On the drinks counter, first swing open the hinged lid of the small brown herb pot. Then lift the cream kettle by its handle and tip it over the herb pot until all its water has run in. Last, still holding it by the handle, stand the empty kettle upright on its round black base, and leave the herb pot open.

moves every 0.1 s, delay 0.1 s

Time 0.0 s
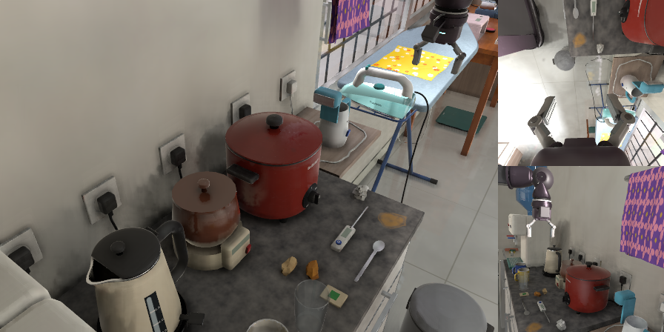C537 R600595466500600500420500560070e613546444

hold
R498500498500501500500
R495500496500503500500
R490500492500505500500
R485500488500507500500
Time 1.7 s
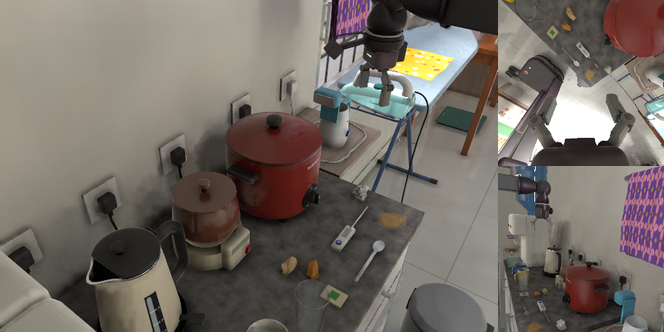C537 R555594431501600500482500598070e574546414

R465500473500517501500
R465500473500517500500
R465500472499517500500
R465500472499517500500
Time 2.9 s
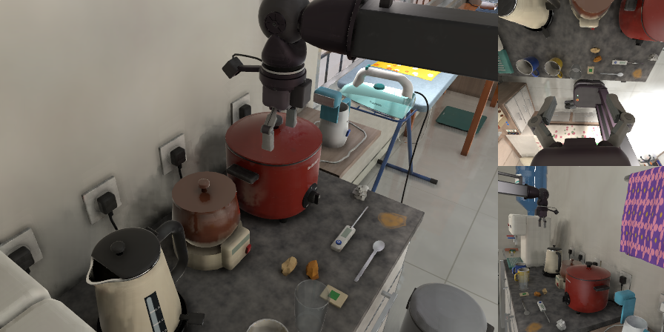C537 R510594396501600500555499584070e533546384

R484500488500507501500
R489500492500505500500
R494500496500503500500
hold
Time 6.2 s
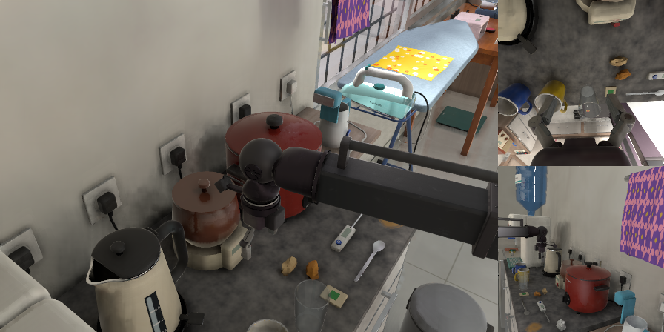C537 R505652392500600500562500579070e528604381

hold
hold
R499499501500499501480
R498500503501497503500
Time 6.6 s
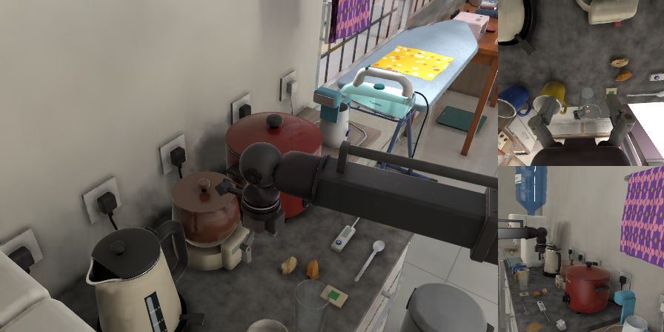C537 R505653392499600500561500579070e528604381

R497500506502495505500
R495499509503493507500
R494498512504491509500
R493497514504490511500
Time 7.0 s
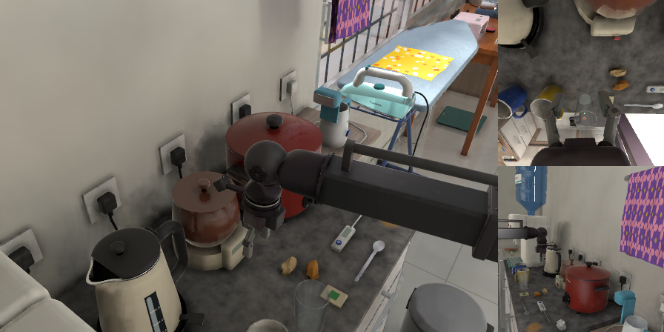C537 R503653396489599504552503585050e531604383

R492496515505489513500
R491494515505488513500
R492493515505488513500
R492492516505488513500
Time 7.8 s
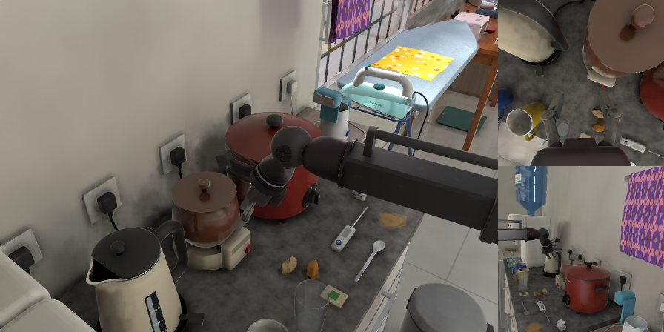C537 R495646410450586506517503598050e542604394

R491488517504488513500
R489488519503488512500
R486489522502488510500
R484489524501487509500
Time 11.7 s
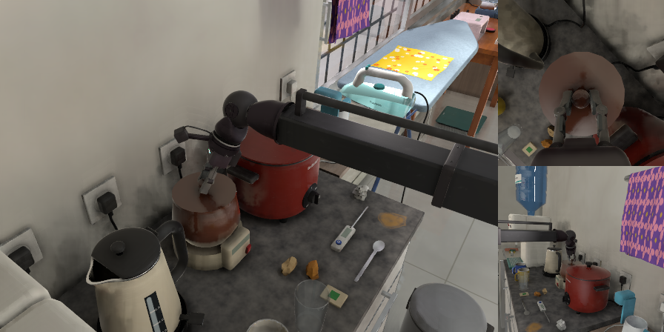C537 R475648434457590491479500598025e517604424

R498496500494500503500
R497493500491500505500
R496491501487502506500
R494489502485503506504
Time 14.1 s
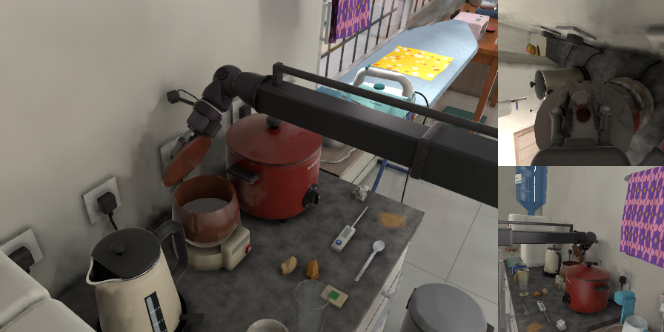C537 R461635444444563447514571569044e509604454

hold
hold
R501499501499500501500
R503497503498500502500
R505494505497500503500
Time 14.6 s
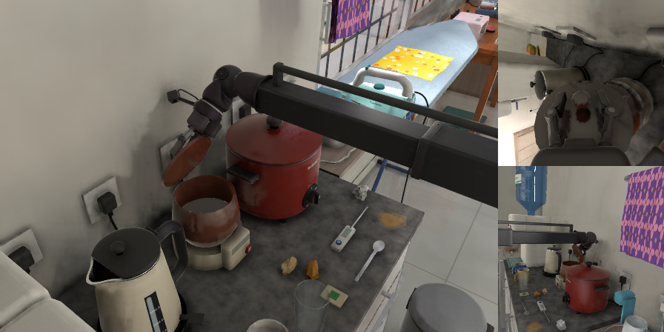C537 R462634445443562447514571569044e510604455

R508491508496500505500
R511488514496501508500
R514487522498502510500
R516487530500503512500
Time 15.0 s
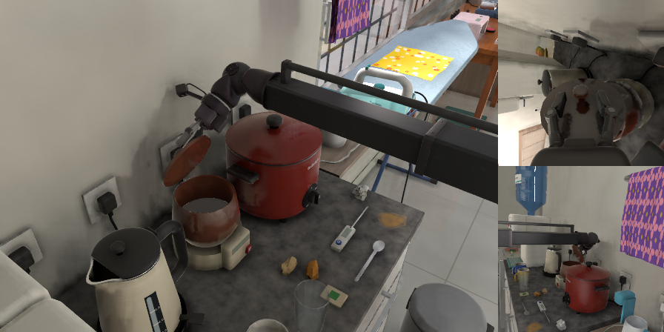C537 R466630450437554444507576565044e517604462

R517487536503505513500
R518489537505506513500
R518491531508506512500
R519495518510506510496
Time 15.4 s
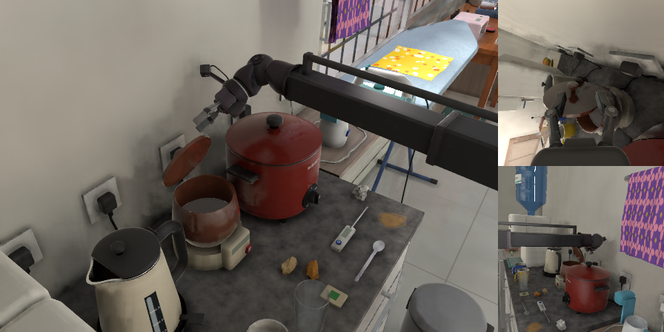C537 R474625466424544452498572569044e530604471

R519500501512505506500
R520504486515505504500
R521507474517505502500
R520508467517505500500
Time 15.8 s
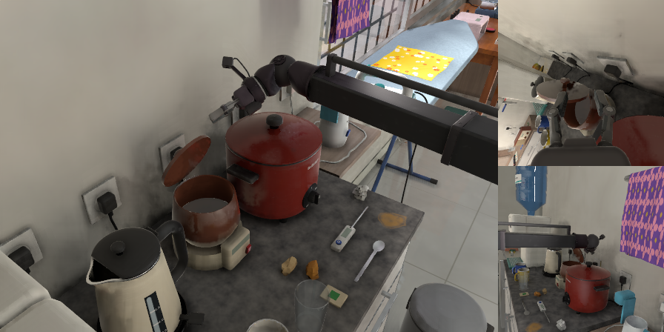C537 R482626464417544467498556583040e542604459

R519508466517505499500
R515508467517505498500
R509508469516506497500
R500509471516507496500
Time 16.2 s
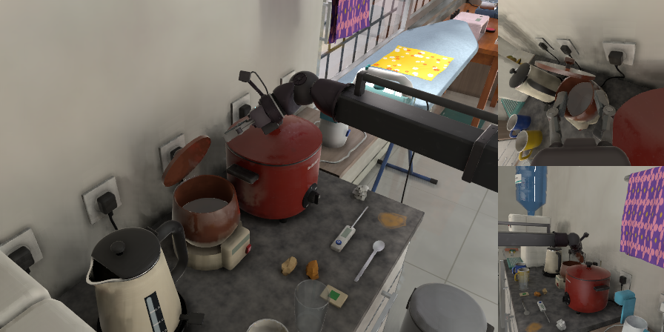C537 R490629450416552487505533594040e550604436

R492510473515507494500
R486509476514507493500
R484507481513507494500
R483504488510506496500
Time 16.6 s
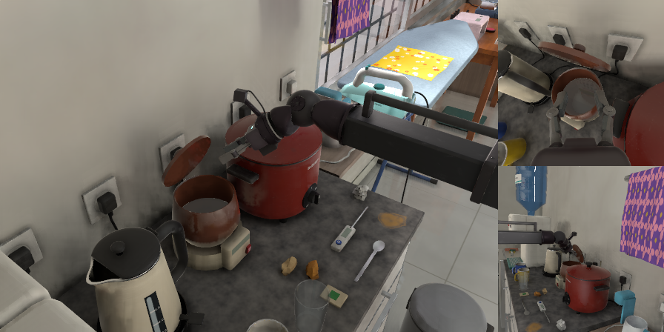C537 R486633439420560508517510598040e544604417

R484501494507504498500
R485498501505502500500
R486496507502501503500
R486494510501500504500
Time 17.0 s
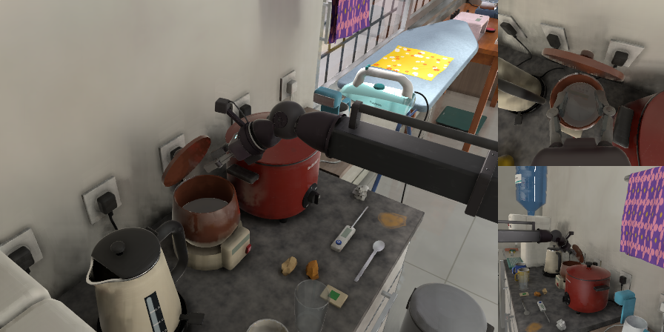C537 R479633437422560518523500597040e537604414

R486494511501500504500
R486494511501500504500
R486493511501500505500
R487493511501500504500
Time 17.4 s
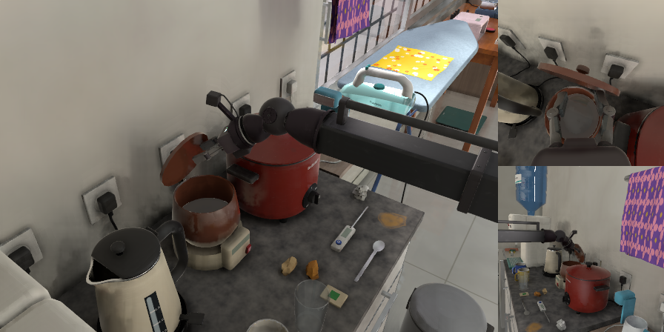C537 R473631442418554519523500597040e533604418

R489494509501500504500
R491495507501500503500
R494497504
R496498502500500501500
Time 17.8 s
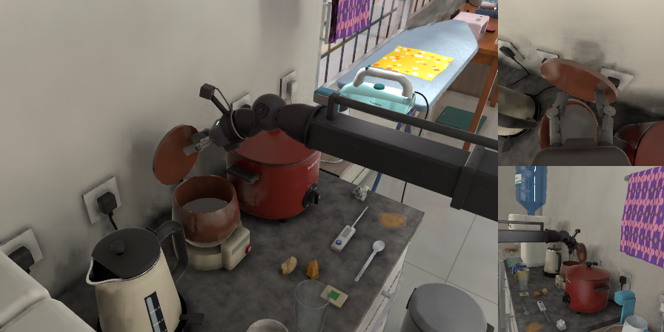C537 R468628446416550520523500597040e530604421

hold
hold
hold
R502502496500501498500
R504505490499503496500
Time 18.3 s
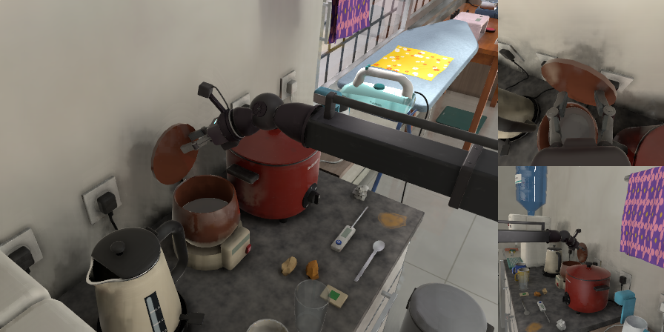C537 R468628446415550520523500597040e530604421

R507510481497505494500
R509514474496507491500
R510517466496509488500
R509518459496510487500
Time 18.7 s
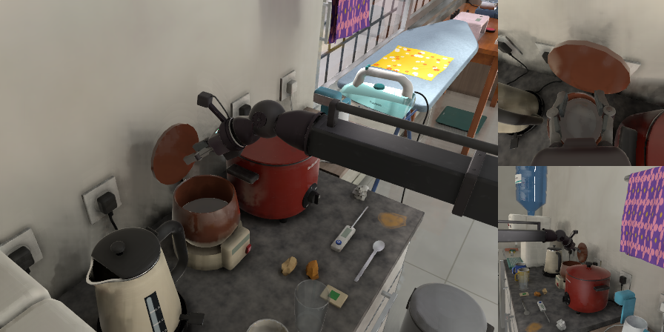C537 R471633437424560524532501595040e529604408

R507518455495511486500
R504518453495511486500
R503516452495510486500
R503515452495510487500
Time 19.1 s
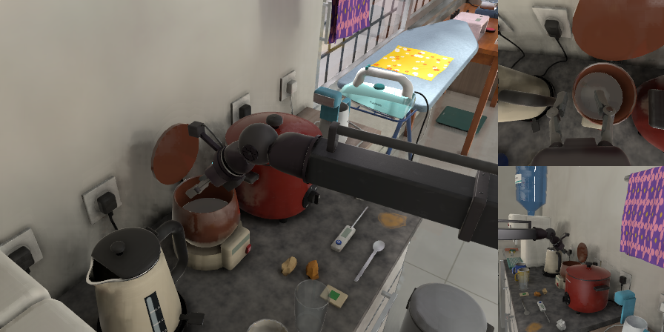C537 R474641416442576531547500588040e524604387

R502512457495509488500
R502510464496508490500
R501507474497506492500
R501504483498503495500
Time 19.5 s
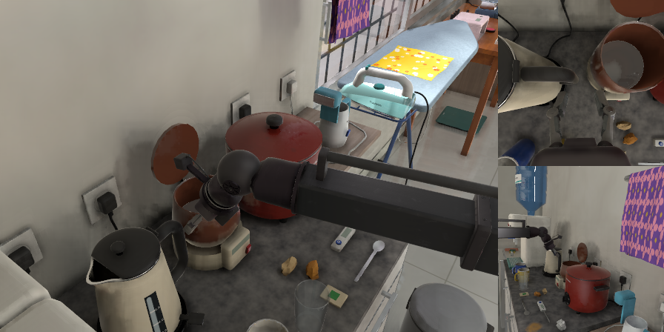C537 R475646399460586532558496582040e518604372

R500502493
R500501498
hold
hold
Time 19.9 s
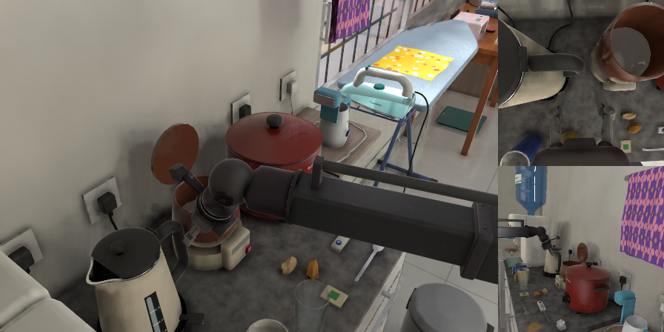C537 R475647396463587532559496581040e517604371

R500502500
R500509500e499509500
R500518500e499517500
R500523500e498522500
R500524500e498522500
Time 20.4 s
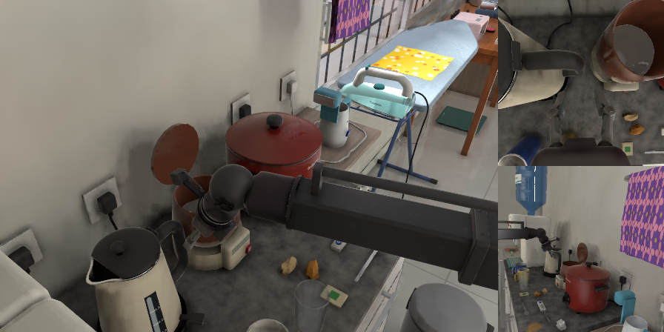C537 R475652396463587532559496581040e517611371

R500520499e499520500
R500513499e499513500
hold
hold
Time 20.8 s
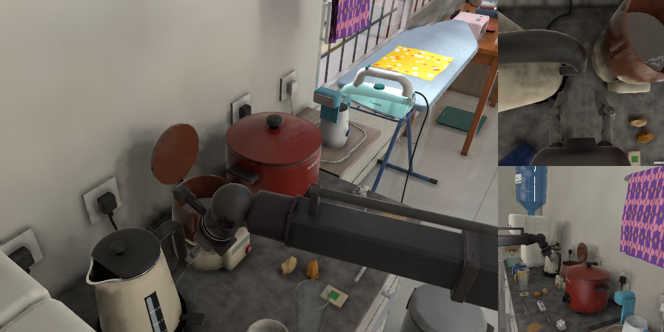C537 R475659396463587532559496581040e517617371

hold
hold
R497500502500501499500
R493500504
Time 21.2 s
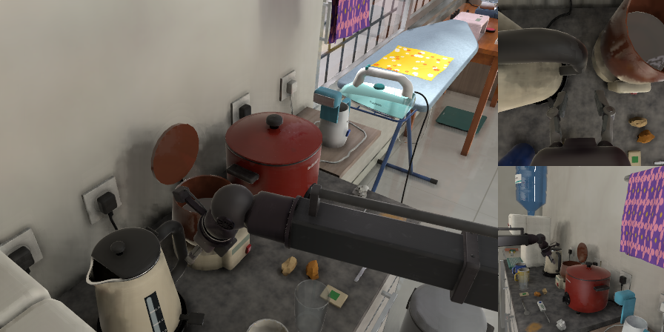C537 R475659396463587532559495580040e517617371

R488500507499501500500
R485500509499501500500
R485500510500501500500
R486499509500501500500
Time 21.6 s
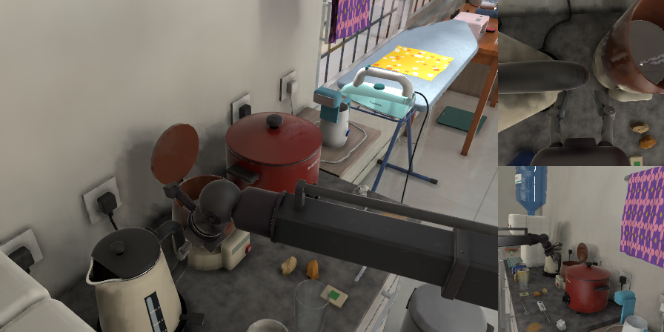C537 R469659400464588532561496579040e510617374

R487499508
R489500508
R493500506
R496500504
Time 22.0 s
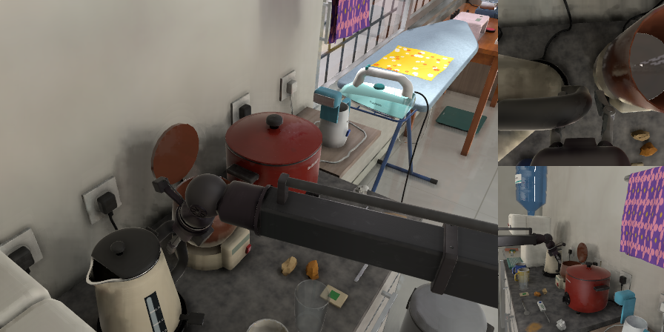C537 R464659403464588532561496579040e505616378

hold
R499500500
R500500500500500500460
R500500500
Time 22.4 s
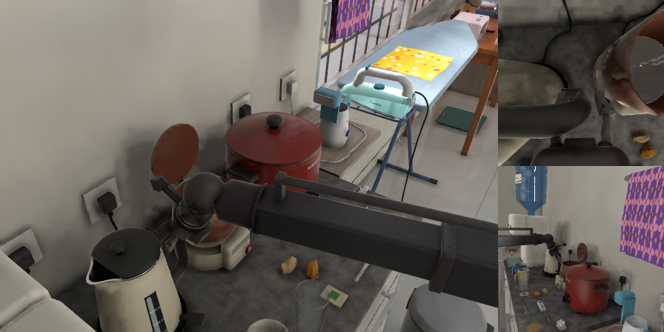C537 R464659403464588532561496579040e505616378

hold
hold
hold
hold
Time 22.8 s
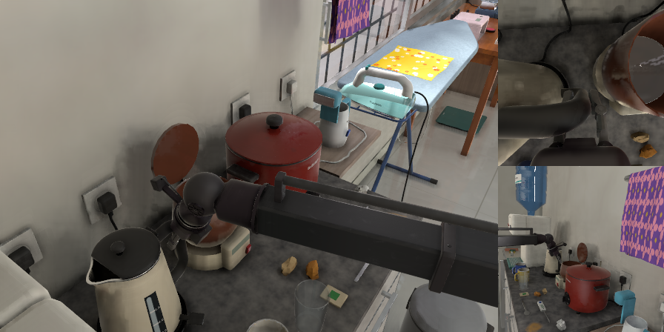C537 R464659404464588532561496579023e505616378

hold
hold
hold
hold
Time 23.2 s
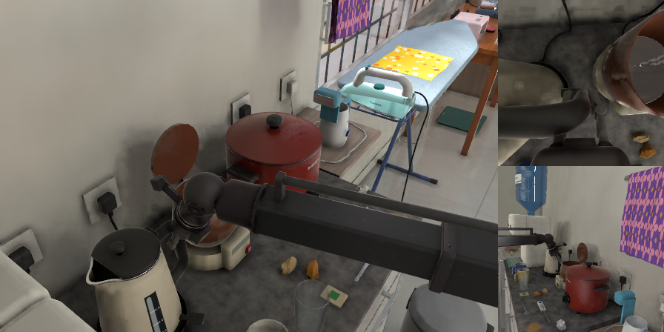C537 R464659404464588532561496579023e505616378

R499499499
R499495499e499495499
R500488499500500500500e500489500
R501481500e501482501
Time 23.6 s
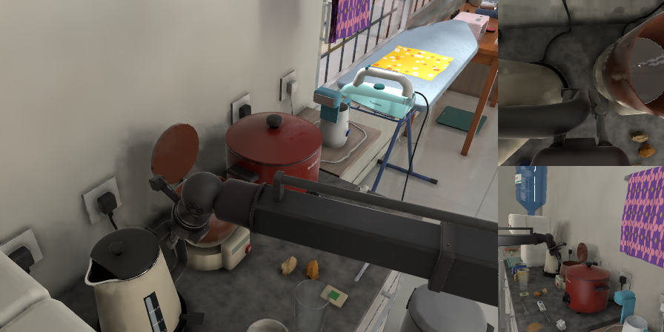C537 R464657404466588534561493579023e504614377

R501475499e504479502
R502468498e508478500
R502467498495500504500e509478500
R502468498e507478502
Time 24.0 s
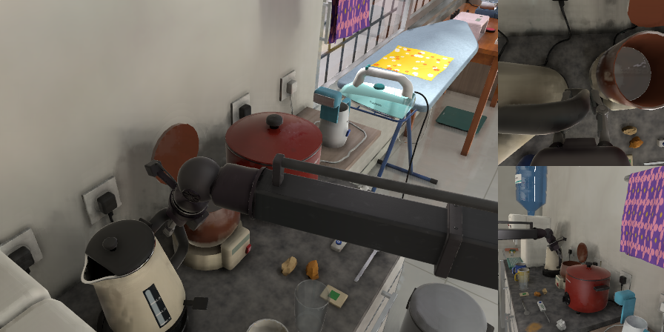C537 R464647404464586536561492579026e505604376

R502470499e504479503
R502470499e503479502
R502470499e503479502
R501471499e502479502
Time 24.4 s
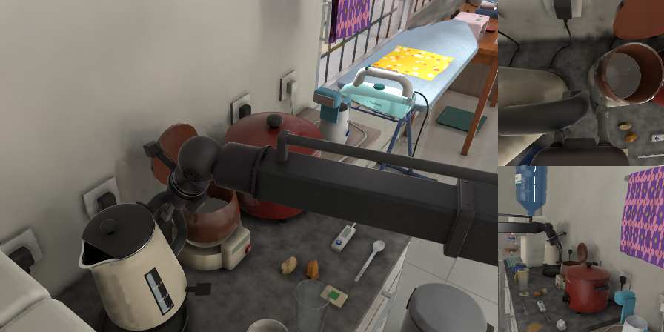C537 R464637404463586536561493579026e506594376

R501470499493500500500e502479502
R502470499493500501500e503479502
R502470499493500501500e503479501
R502470499e501479501
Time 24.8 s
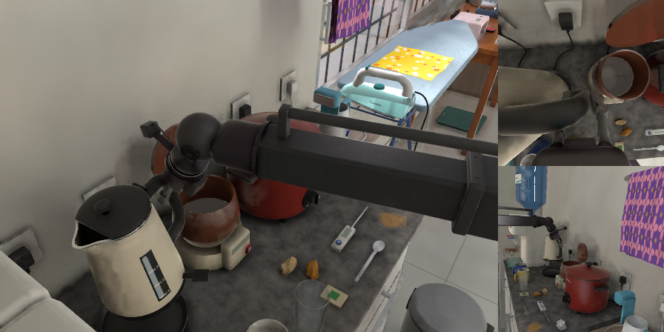C537 R464627404463586535561495579026e506584377

R502470499e501479500
R502472499e501479500
R502475499e499479502
R501481499e499483502
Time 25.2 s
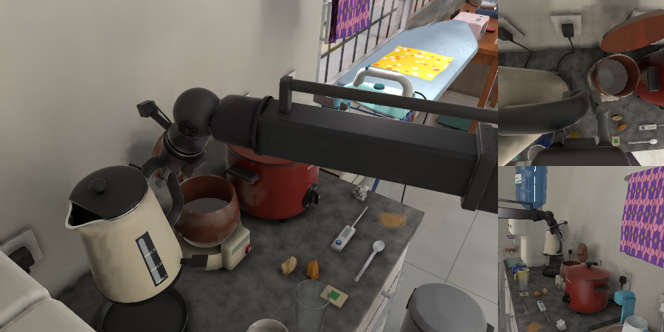C537 R464617404464587534561495579026e505574377

R501489499e498492503
Re500500502
R502499499496500503500
Re501504501
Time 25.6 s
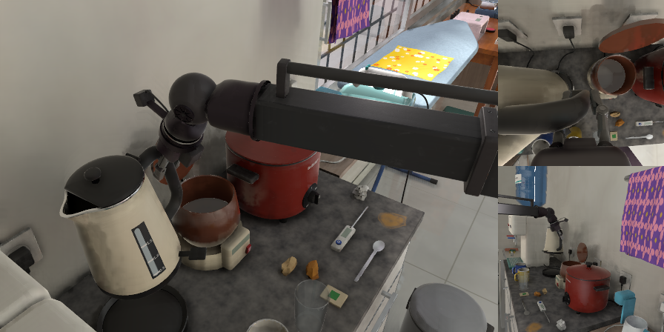C537 R463614404465588533561495579026e505571378

Re500504501
Re500504500
Re500504500
Re500504500
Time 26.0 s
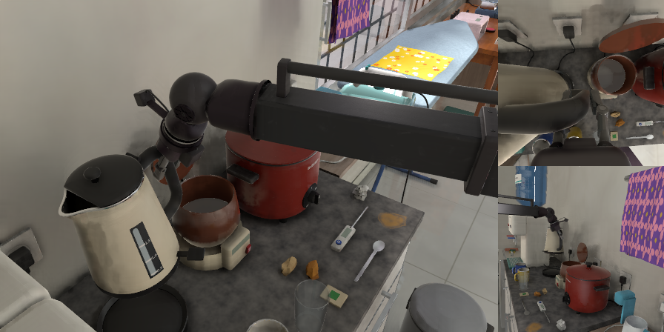C537 R463614404465588533561495579026e505571378

R504499499e502504500
R508499498496501502500e505504499
R514498498497502502500e509503497
R520498498498503501500e514503495
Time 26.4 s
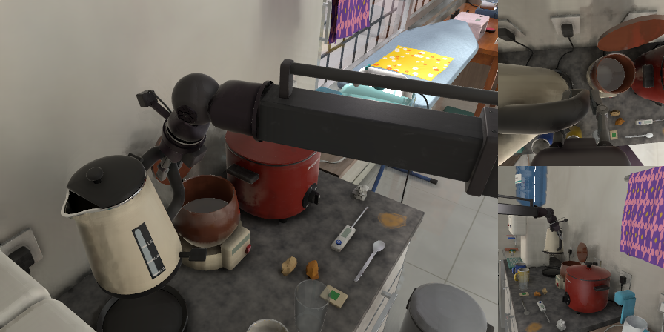C537 R466614403466588534563494578026e507571377

R527498499499504500500e519504493
R533498499500505500500e523504491
R539497499501506499500e527504489
R543497499503507497500e528504488
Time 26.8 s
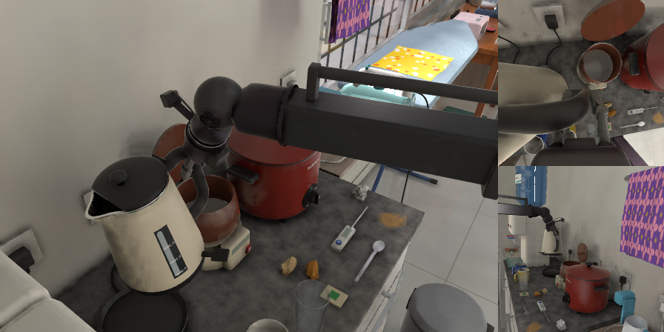C537 R480614403473587542568487572026e517571373

R545496500504508495500e526504487
R544495501505509495500e524504488
R542494503505510494500e521504490
R540494504505510493500e516505492
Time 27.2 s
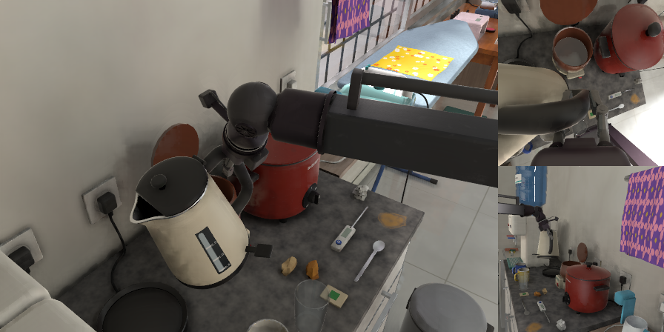C537 R499612404490583555575470560026e528571368

R536493506505509492500e511505494
R532492508506509492500e507506497
R527491509506509491500e501506500
R523489511505509490500e497506503
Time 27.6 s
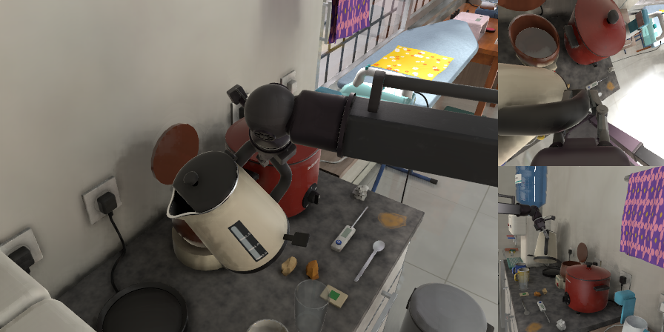C537 R513608408511576564575452544024e532571367

R520488513505509490500e493505506
R516488515505509490500e490506509
R512487518505509490500e486507513
R508486520504509490500e483507516
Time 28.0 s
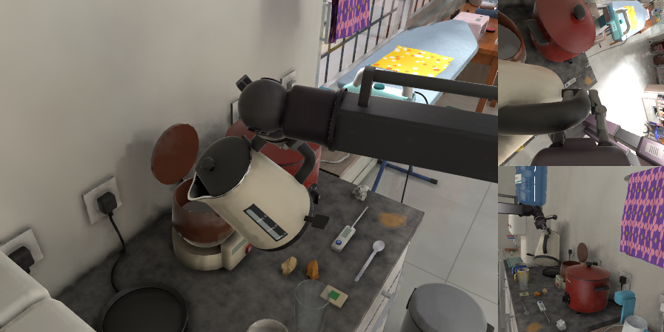C537 R520602415534565568570434528023e527571372

R505486522504508489500e481507520
R502485523504508489500e479508522
R499484526503508489500e476507526
R496483529503508489500e474507530
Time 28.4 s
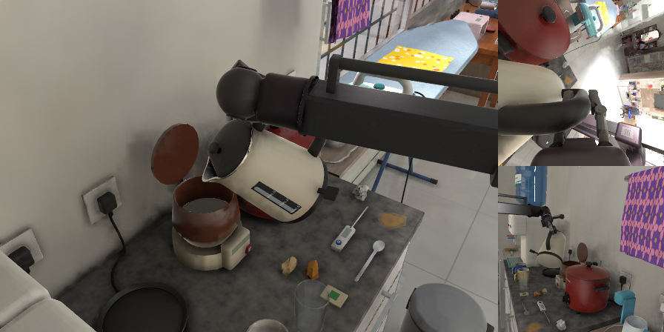C537 R521596426555551566557419515023e518570383

R494483526503506489500e475507527
R491483520503502489500e478507518
R491484512502499490500e483507510
R492486506501498492500e487507503
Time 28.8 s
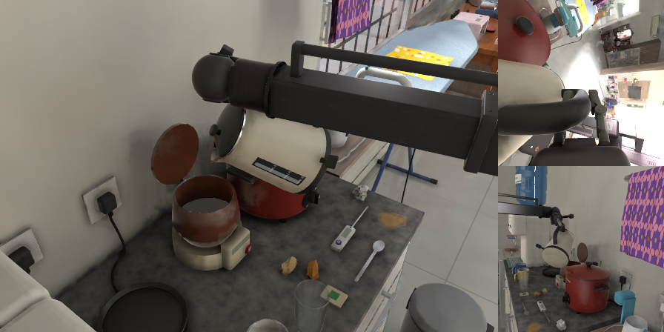C537 R518589436566537566542410508023e509571392

R494490502501498495500e491507500
R496492501501498497500e494508499
R498494500500499498500e496508499
R500496499501500498500e497508499
